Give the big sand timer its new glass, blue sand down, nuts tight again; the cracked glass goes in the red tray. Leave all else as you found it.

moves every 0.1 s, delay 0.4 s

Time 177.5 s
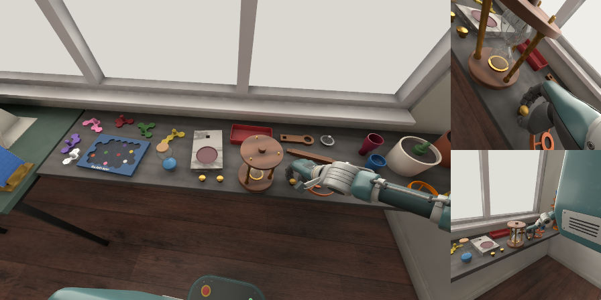C553 R564663331498600499469501595025t515527625i524566625m506568626r490543556l478542551e619572255

R499496499r500500504
R499487499r500500502l500500503
R498475499500501500500r500500502
R497462499500504500500l500500502
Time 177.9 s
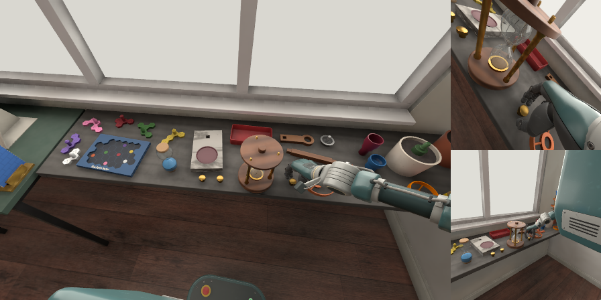C553 R564663331498600499469501595035t515522624i524571625m507572626r490541562l478539555e619572255

R496454499500507500500r500500502
R495450499500512500500r500499501l501500501
R492451500500515500500e502485499
R488454501500516499500
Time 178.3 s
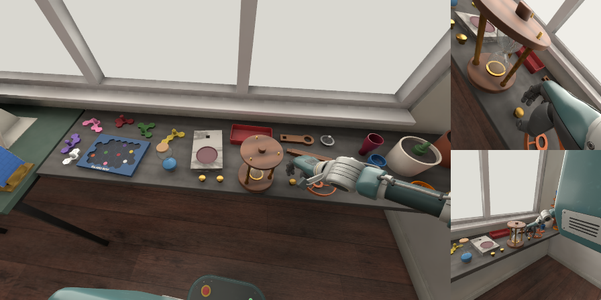C553 R563653331498600499472500596036t515522625i524572625m507572626r490541565l478539558e620568252

R484458503499516499500
R480462504499517500500
R474467505500517500500
R466473507500517499500
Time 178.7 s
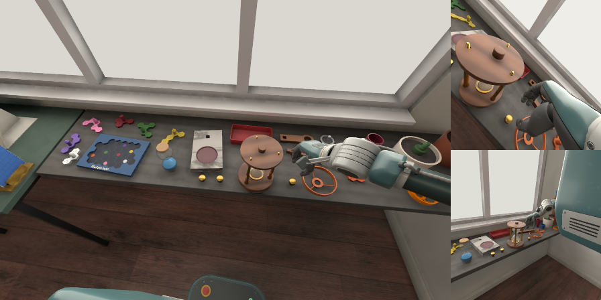C553 R561632332498600500492500600036t515522625i524572625m507572626r490540566l479539559e621562252

R460479509500516499500e474493548
R456487511500514499500e466493551
R458494510499511499500
R467497508500507499500
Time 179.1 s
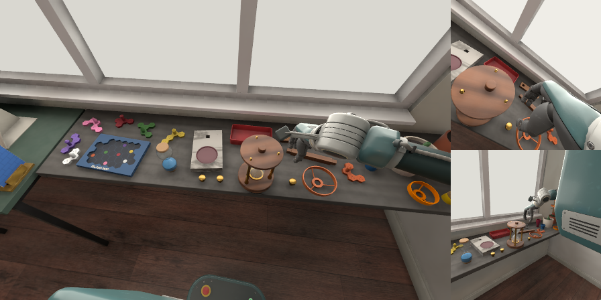C553 R550618335498600500518500598036t515522625i524572625m506572626r490540566l479539559e616559265

R479499504500504500500
R491499501
R497500499
hold
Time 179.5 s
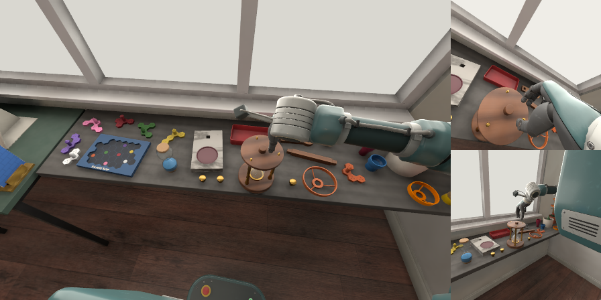C553 R534614339500600500534500594036t515522625i524572625m506572626r490540566l479539559e603558284

hold
hold
R498505500t500502500i500498500m500497500
R497511500t500504499m500497499
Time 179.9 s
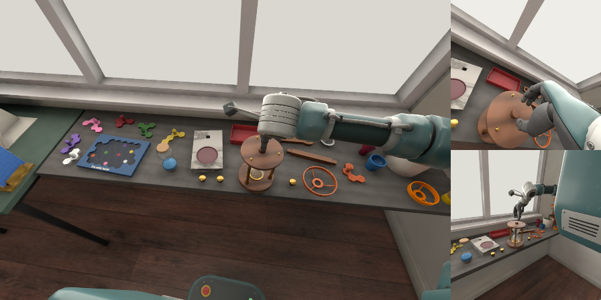C553 R532614340499600500536500593036t515522625i524572625m506572626r490540566l479539559e600559286

R497514499t501509498i499496499m500495498r500501498l500500498
R498514499t500501500i500499500m500499500r500500501l500500501
R498511499t500498501m500501501r500500501l500500501
R498509499m500502501l500500501
R499505499
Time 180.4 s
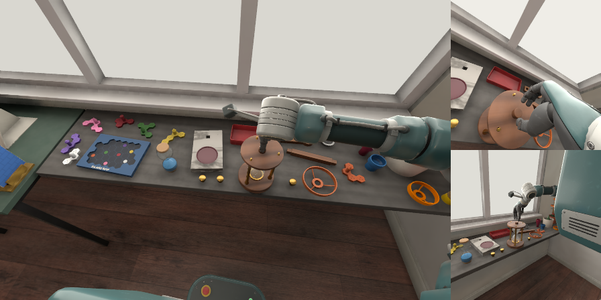C553 R531616340499600500536500593032t515523624i524570625m506570626r490540566l479539559e600560287

hold
hold
hold
Rt500506500i500495500m500494500
